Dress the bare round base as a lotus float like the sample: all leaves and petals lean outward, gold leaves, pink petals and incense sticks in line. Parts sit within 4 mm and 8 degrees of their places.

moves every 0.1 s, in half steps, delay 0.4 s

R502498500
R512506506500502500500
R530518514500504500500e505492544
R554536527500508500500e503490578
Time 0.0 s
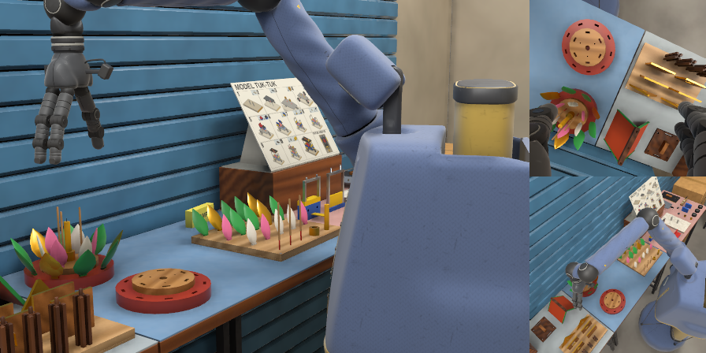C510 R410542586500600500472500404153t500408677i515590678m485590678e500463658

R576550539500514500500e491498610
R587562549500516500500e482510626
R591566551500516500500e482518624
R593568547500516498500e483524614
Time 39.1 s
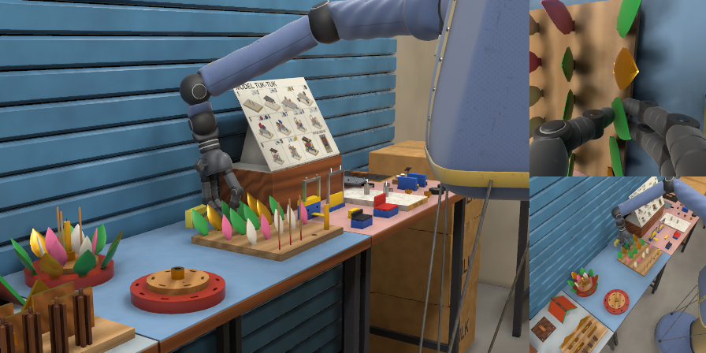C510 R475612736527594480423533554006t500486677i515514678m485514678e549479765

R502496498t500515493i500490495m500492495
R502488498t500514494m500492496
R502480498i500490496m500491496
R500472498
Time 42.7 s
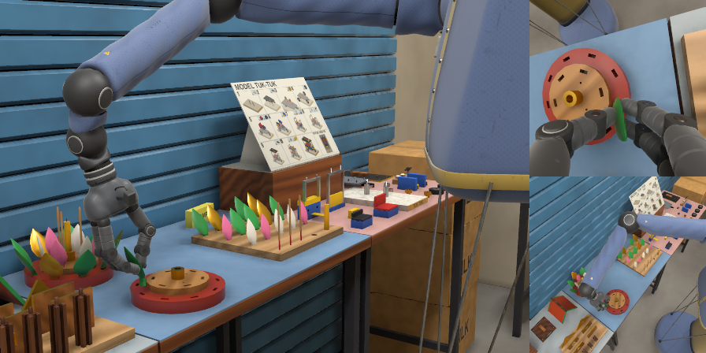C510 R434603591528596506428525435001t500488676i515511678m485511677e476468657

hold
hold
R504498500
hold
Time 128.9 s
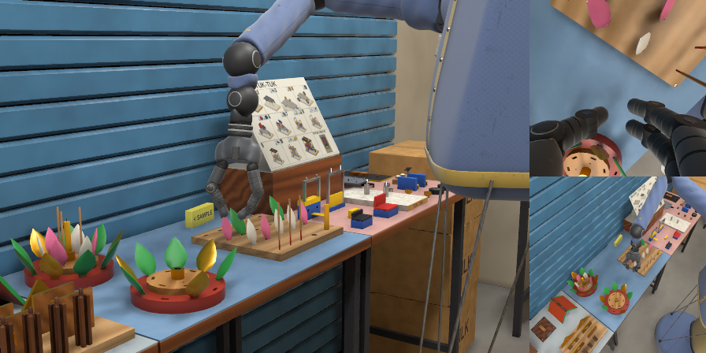C510 R482593667492599485599506484024t500476677i515522678m485522678e538456757

R485512622496534486500e546518521
R489514596498528488500e528514514
R495522562500518492500e506512504
R496518532500508496500e500510502
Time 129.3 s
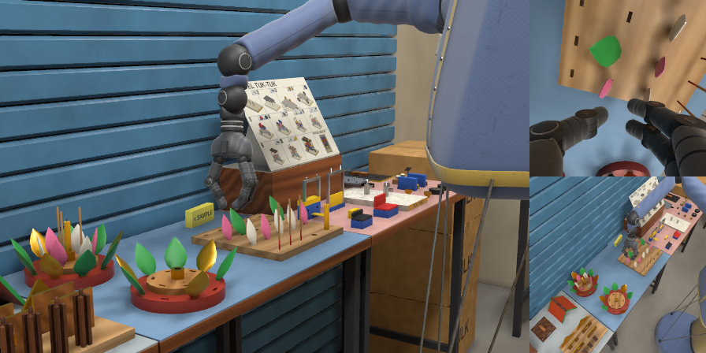C510 R479595697498598480590493458024t500476677i515522678m485522678e559465770

R498508510
hold
hold
R502496496
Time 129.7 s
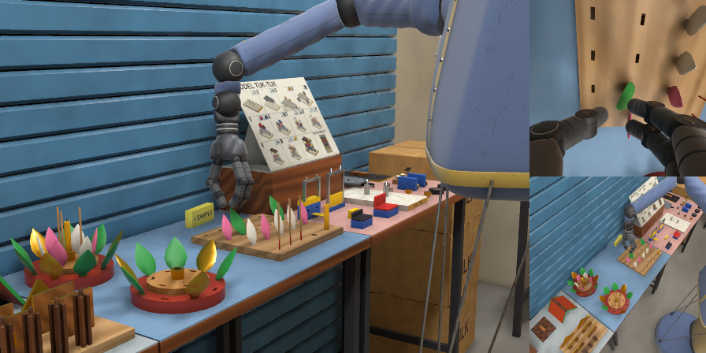C510 R477600716502597476581484443024t500476677i515522678m485522678e566468773

hold
hold
R500496496
hold
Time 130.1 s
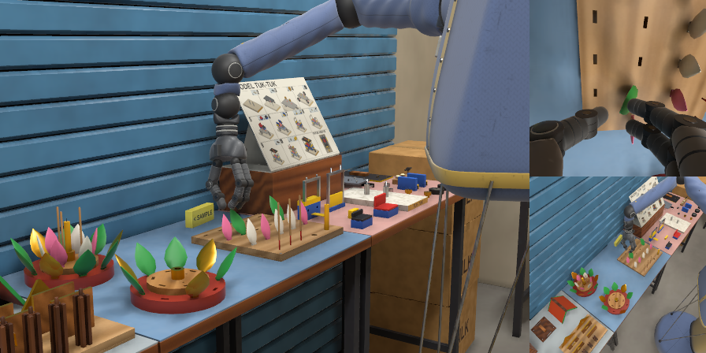C510 R477600716502597477581485443024t500476677i515522678m485522678e566468773

hold
R504498498t500502500i500499500m500499500
R506504496500500498500
R510512492496500494500t500506498i500495499m500496499
R514524490492500488500t500502500i500499500m500499500
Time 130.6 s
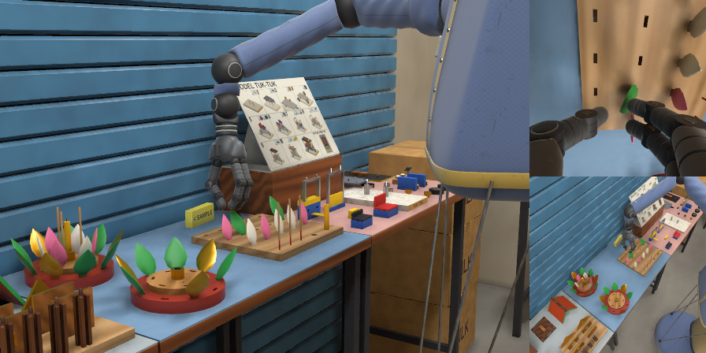C510 R477600716502597477581485443024t500476677i515522678m485522678e566468773

R518534488490500486500t500506498i500496499m500496499
R518536488490500486500t500501500i500498500m500498500
R518534488490500486500t500502499i500497499
R514524490492500488500t500501501i500498501m500498501
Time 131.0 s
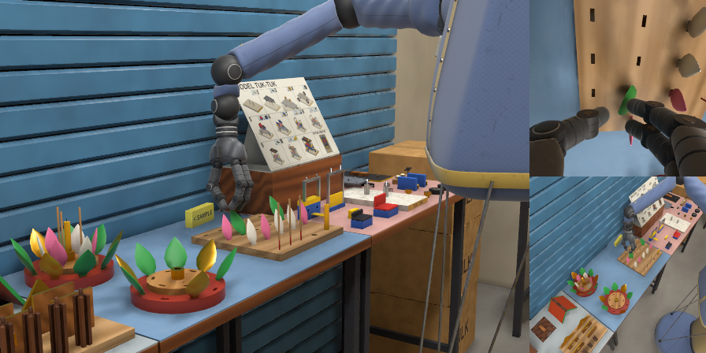C510 R478601715504597476581483443020t500478677i515521678m485521678e565469772

R512516492496500490500t500503501i500496501m500496501
R506506494498500496500m500496500
Rt500504501i500495500m500494500
Rt500505500i500494500m500494500
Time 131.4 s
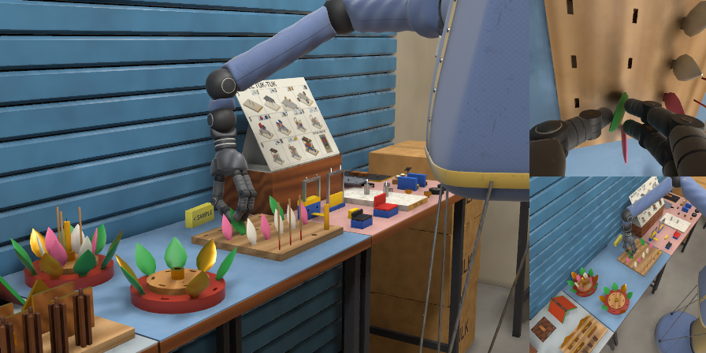C510 R481609713514594469578470445013t500482676i515517678m485518678e559473770

Rt500505500i500499500m500495500
Rt500503499i500497499m500498499
Rt500507496i500493496m500495497
Rt500512494i500489495m500491495
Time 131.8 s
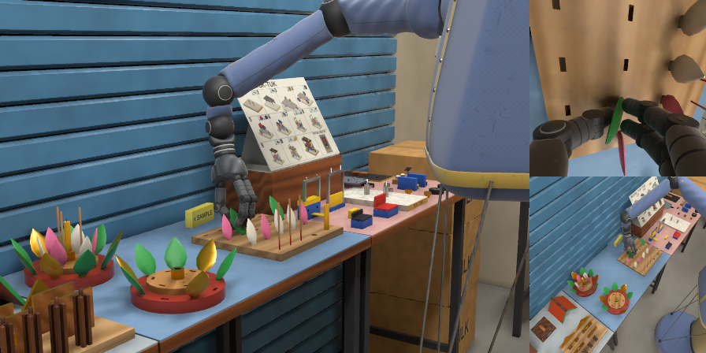C510 R483612712518592466577465446007t500485677i515514679m485514678e557475769

Rt500514493i500487494m500489495
Ri500488495
R502498500
hold
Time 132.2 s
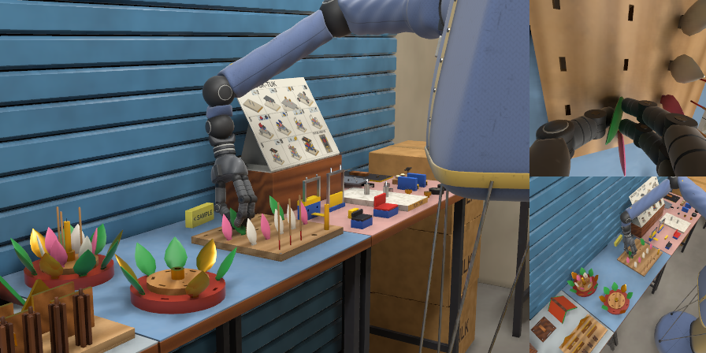C510 R482612712518592466577465446003t500487677i515513679m485512678e557475769

hold
hold
R502488498
R502480498e498486498
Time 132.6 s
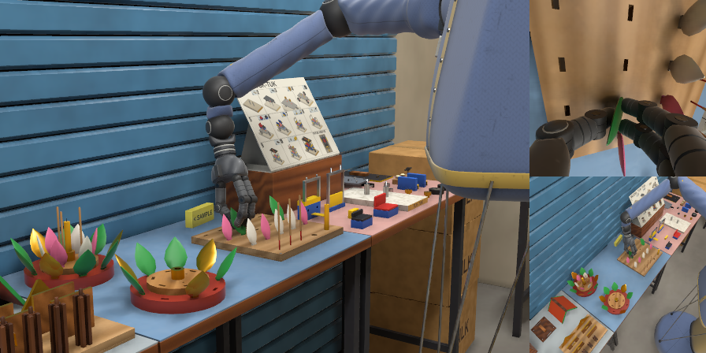C510 R483612712518592466577465446002t500488676i515513678m485511678e557475769

R500470498e500482500
R500462496500498500500e502486502
R500454488500492504500
R502446472502480510500
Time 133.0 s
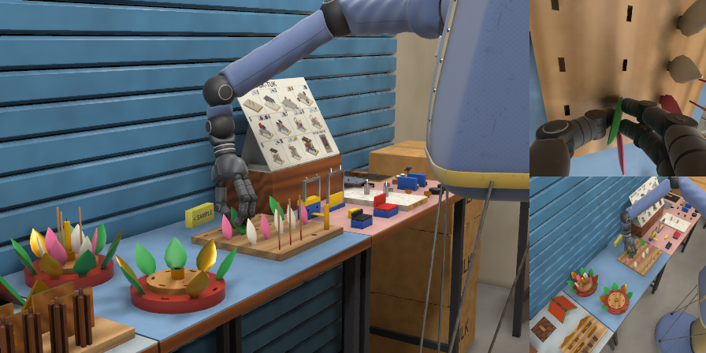C510 R483611712518592466577465446002t500488676i515513678m485511678e558474769

R501448446504460518500
R499454422504442526500
R499456404506428528500e460464476
R499454396508420530500e448456469
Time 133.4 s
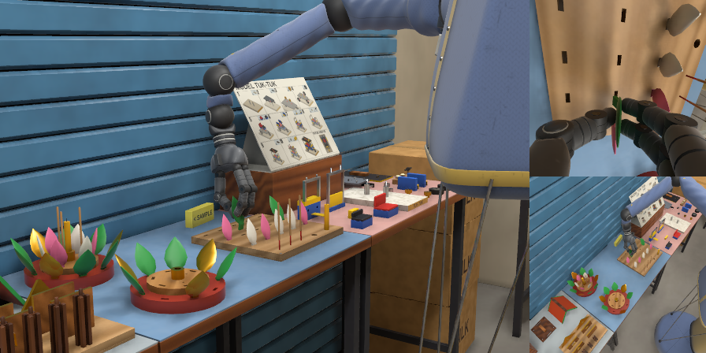C510 R482602710517593468581468451001t500489676i515512678m485511678e559469770

R499456394508416528500e440456463
R499460396510418524500e431458455
R501472396512418522500t500511496e419462441
R499480394514416520500
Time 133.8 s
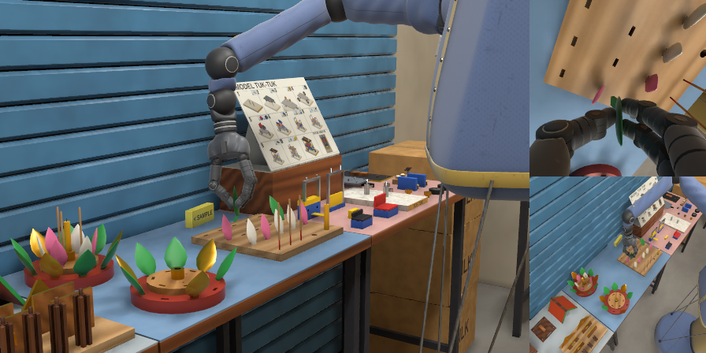C510 R482593691511597480599489497001t500488676i515512678m485511678e552461766

R499488394516416516500
R499494396516416512500
R501498396518418510500e401490405
R501498400520420508500
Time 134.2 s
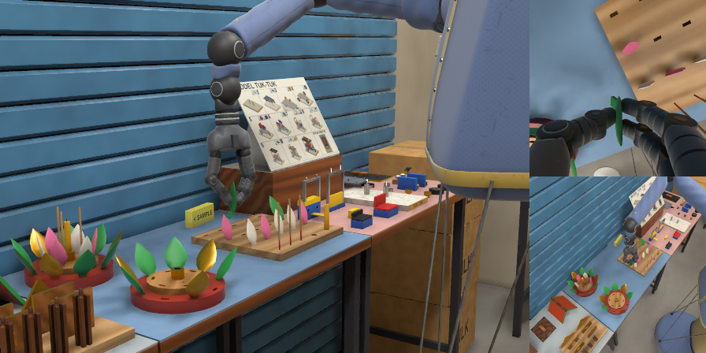C510 R481587670503600493583502555001t500488676i515512678m485511678e534452753

R501498402520422506500
R501498406522426504500
R499504410522430502500
R499510414524432498500e424488361
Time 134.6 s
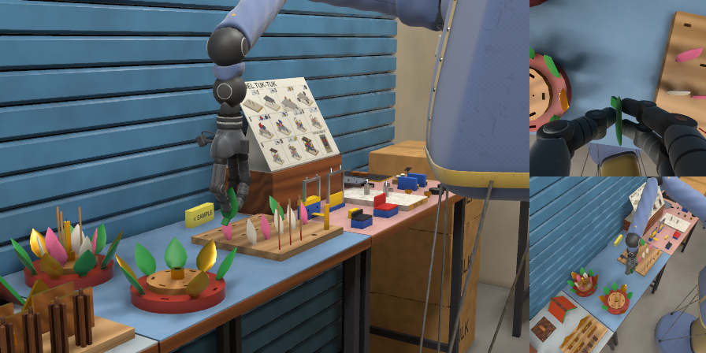C510 R480587651496600505543497590001t500488676i515512678m485511678e518449738

R501514416524434496500e432494357
R501520416524436496500e440502353
R501526416524436494500
R499528416526436492500
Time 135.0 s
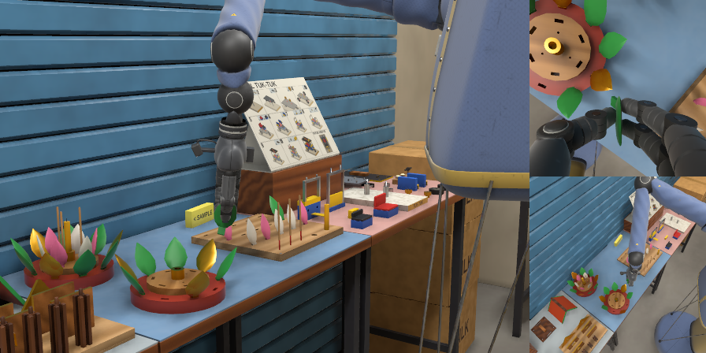C510 R479588630488598518484480597001t500488676i515512678m485511678e494445703

R499528416528438490500
R501530418530438490500
R501528424528444488500
R501524436522454490500e495516380
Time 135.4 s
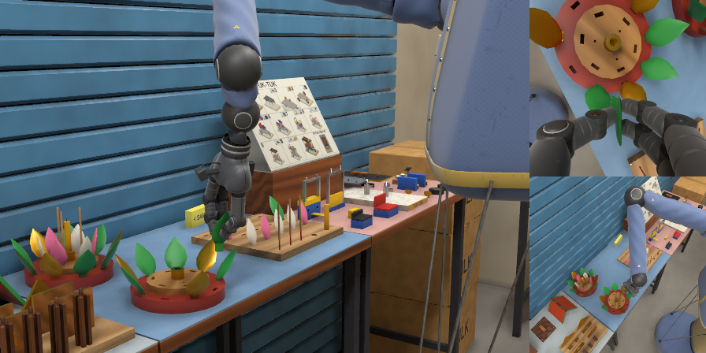C510 R478593613482594529440466573001t500488676i515512678m485511678e482446671

R501526458514470494500e501506408
R502526478508484496500e501508442
R502514492
R500504498
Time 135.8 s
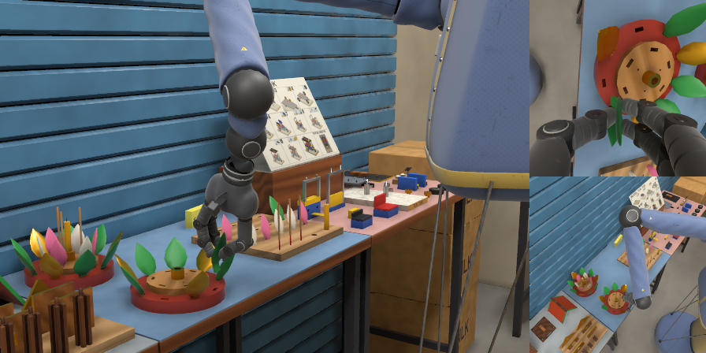C510 R477599599477590538416462539001t500488676i515512678m485511678e478450646

hold
hold
R506504498500496508500
R506512498502492514500
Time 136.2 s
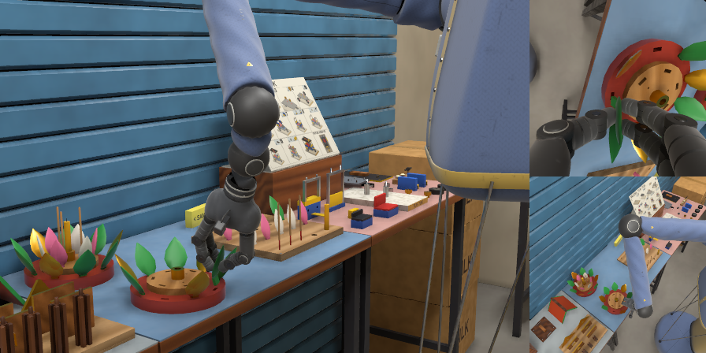C510 R477603595475588540411463528001t500488676i515512678m485511678e478451632

R506512498
R502508498
R498504498
R496502496500500502500
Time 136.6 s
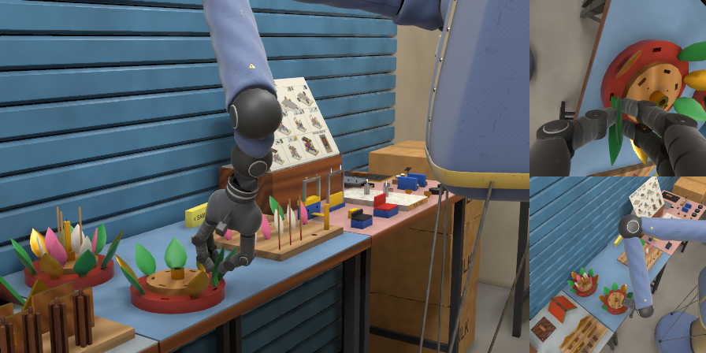C510 R477604595472587539412460526001t500488676i515512678m485511678e478451631

R504502500496500510500
R512506502490500520500
R518510506488500524500m500488495
R516510506490500524500
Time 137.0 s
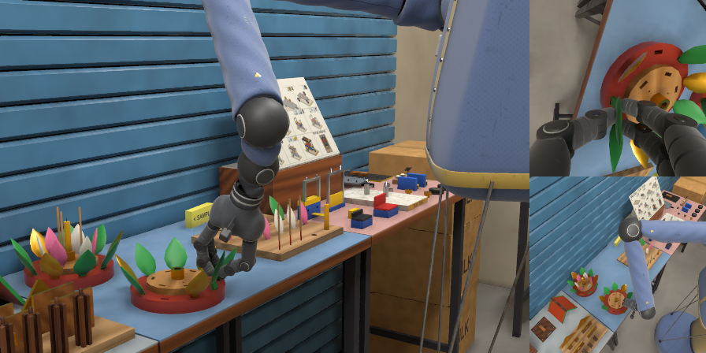C510 R477606595469586540413457525001t500488676i515512678m485511678e478454628

R510506502494500516500
hold
hold
R502502498
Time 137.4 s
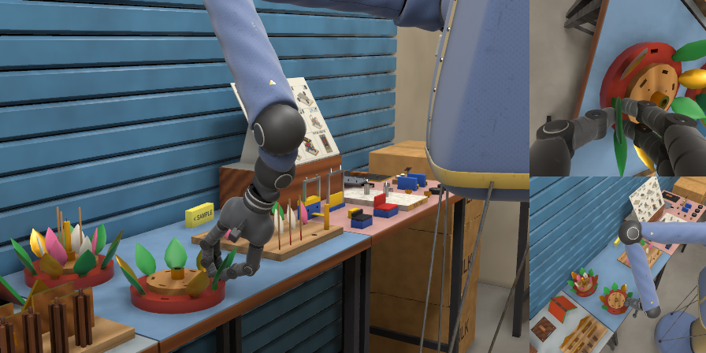C510 R479608596455583534421446528001t500488676i515512678m485511678e478456624

R502504498t500509496i500492497m500491496
R502506498t500503499i500497499m500497499
R502504498t500499500i500501500m500501500
Rt500498500i500502500m500502500
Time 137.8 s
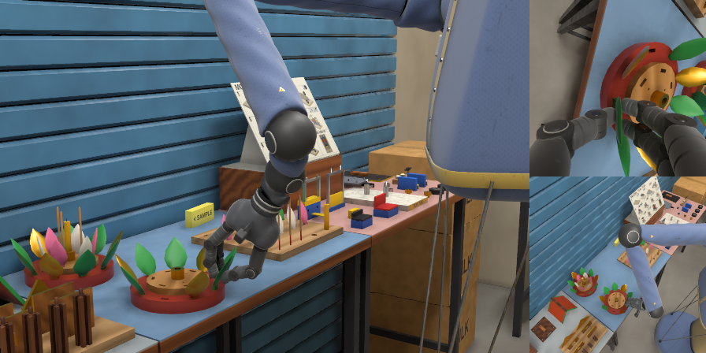C510 R479609596453582533422444529001t500488676i515512678m485511678e478457623

Rt500497500i500503500m500503500
Rt500496500i500504500m500504500
Rt500491500i500509500m500509500
Ri500507500
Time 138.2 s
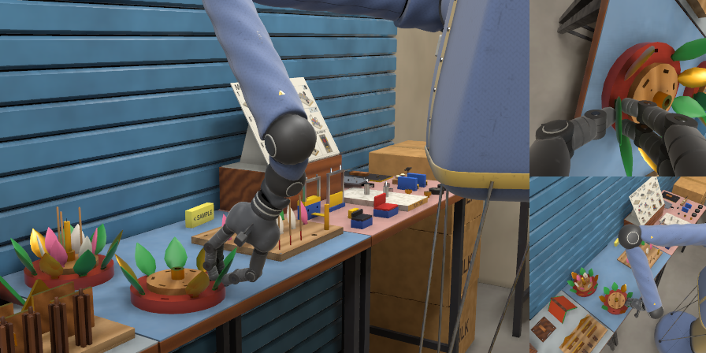C510 R479610596453582533422444529004t500486677i515513678m485513678e478458623

hold
Rm500502500
hold
R506488498498500494500
R510478496496500486500
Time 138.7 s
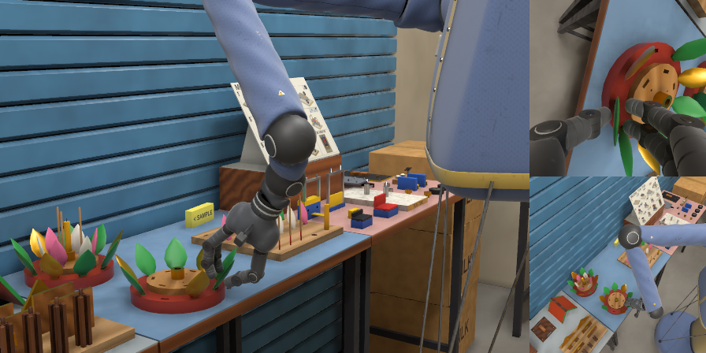C510 R479610596453582533422444529021t500478676i515521678m485521678e478458623

R514466496492500478500
R518456494490500472500
R520450494488500470500
R520448496488502470500
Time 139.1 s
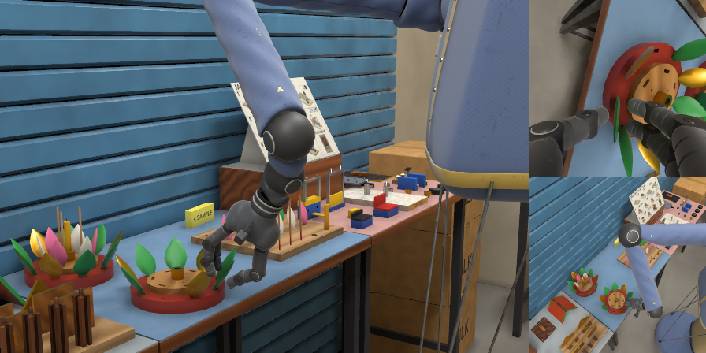C510 R480609595456584532421447529023t500477676i515522678m485522678e478458624

R518446510486518484500
R518448526484540498500
R517462550482562508500e515478590
R511476568480578512500
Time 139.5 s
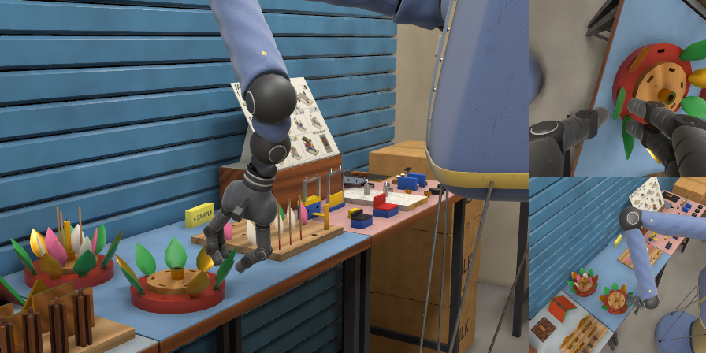C510 R485599594475594525411467533023t500477676i515522678m485522678e479447647

R507484576480586512500
R507486576480586512500
R509486574480586512500e533500612
R511486574482586512500e537500610
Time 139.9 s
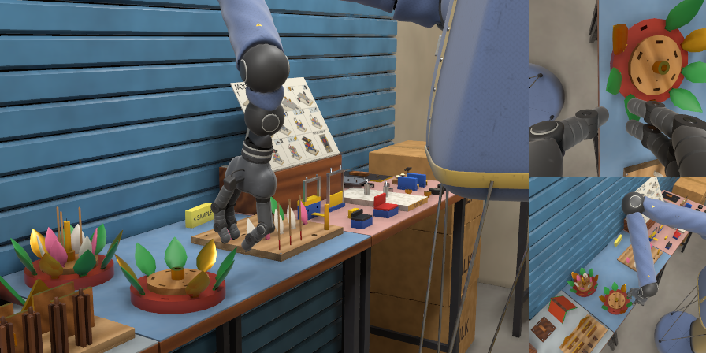C510 R488591602480596521429471564023t500477676i515522678m485522678e481442660

R509484572484586512500e539504608
R507484574484588510500e547506613
R507486576484588510500e553504611
R509488576484588510500e559506609
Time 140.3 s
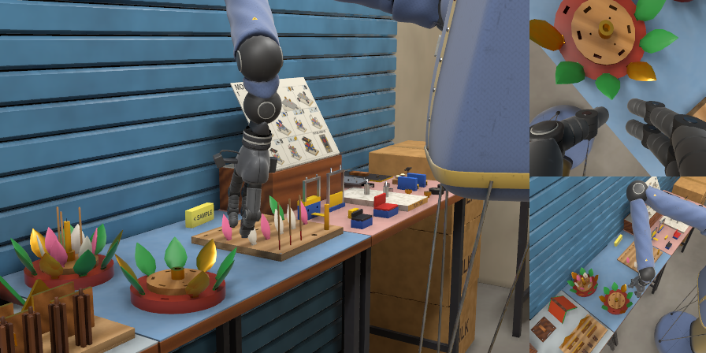C510 R489589621484597518493481598023t500477676i515522678m485522678e489442690

R509488574484588508500e565508607
R509492574486588506500e567512603
R509494574488588506500e569514597
R507496574488588508500e573516593
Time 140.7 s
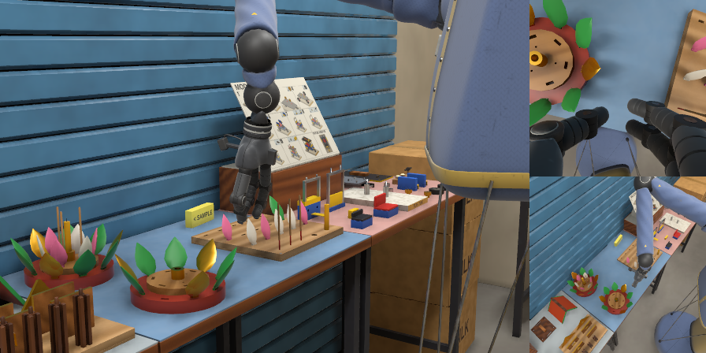C510 R491586637487598515555495583023t500477676i515522678m485522678e500442713

R509496574488588506500e577518589
R509496574490588504500e579518587
R509498574490588504500e583520583
R507498574490588504500e583520573
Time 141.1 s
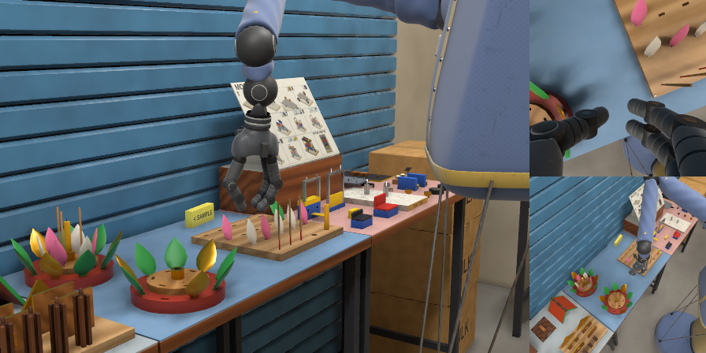C510 R493585651490599512592504540023t500477676i515522678m485522678e511443729

R507496574492590504500e585520571
R509496574492588502500e585522565
R509498574494588502500e583522559
R507498574494588502500e581522551
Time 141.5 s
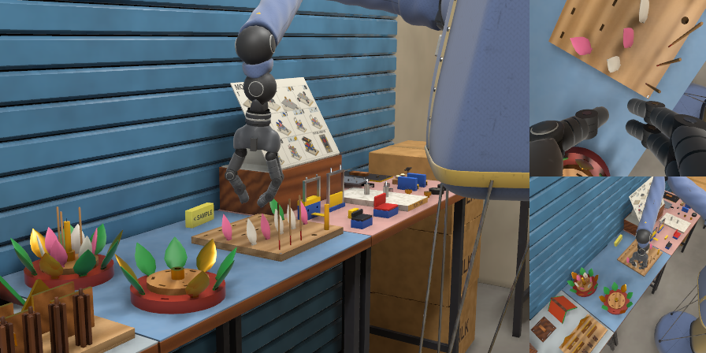C510 R495585670494599508594508467023t500477676i515522678m485522678e532447750

R509498574494590500500e581524547
R509496574494590500500e581522545
R507498574496590498500e577522541
R509500574498588498500e568524533
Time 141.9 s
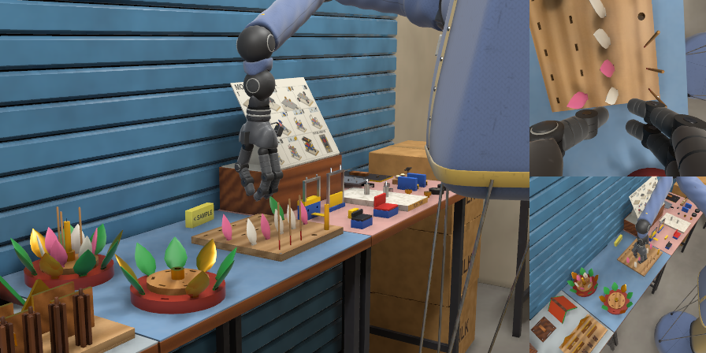C510 R496585686497600505554506416023t500477676i515522678m485522678e549451763

R509504576498588498500e568526529
R507508574498590496500e562524527
R507514574500590496500e552526521
R509514574500588496500e552524519
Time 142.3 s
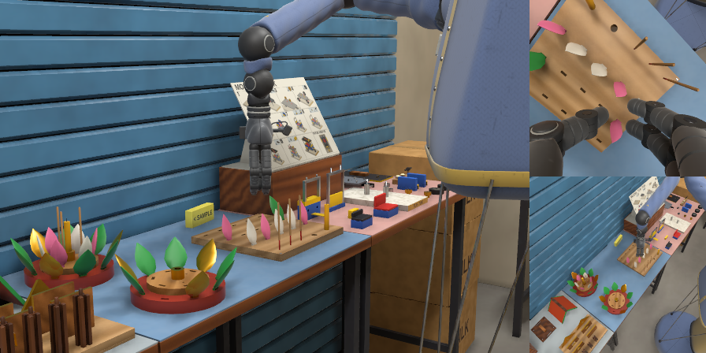C510 R498585702500600502490502400023t500477676i515522678m485522678e566456771

R509516574500588496500e548526515
R509516574502590494500e544524515
R509516574502588492500e536522512
R509516576504590492500e532520510
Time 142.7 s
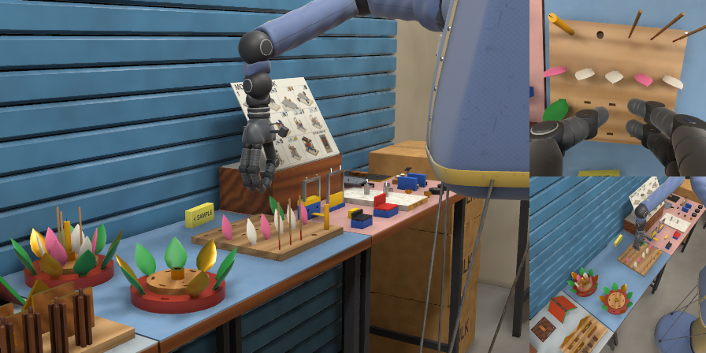C510 R499588717503600499437502422023t500477676i515522678m485522678e575459775

R507516574504590492500e526518508
R507516574504588492500e522518506
R509514568506582492500e520516506
R509514560506572492500e514516504
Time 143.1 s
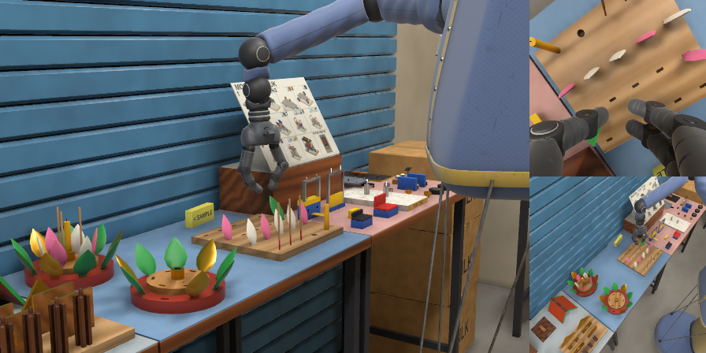C510 R501592733507600496403506477023t500477676i515522678m485522678e585464778

R505518542504552494500e504514502
R502522524504532498500e496508500
R502514510e496504500
R502504502502504500500
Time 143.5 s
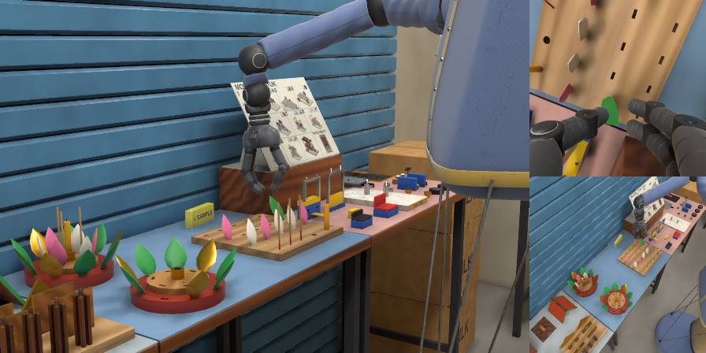C510 R503596749510599493409512539023t500477676i515522678m485522678e590467779

hold
hold
hold
hold
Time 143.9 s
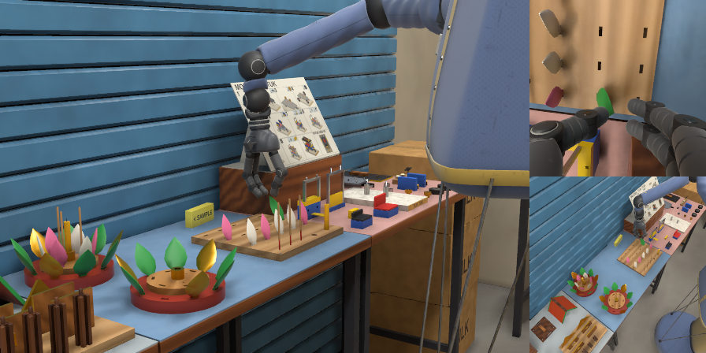C510 R503600754511599492419513557023t500477676i515522678m485522678e591469780

R506504494498500498500t500501500i500499500
R510512490496500494500t500504499i500496499m500497499
R516522488492500490500t500503500i500496500m500497500
R518530486490500486500t500503499i500497499m500497499
R520536486490500484500t500507497i500494498m500494498
R518534486490500486500t500504500i500496500m500496500
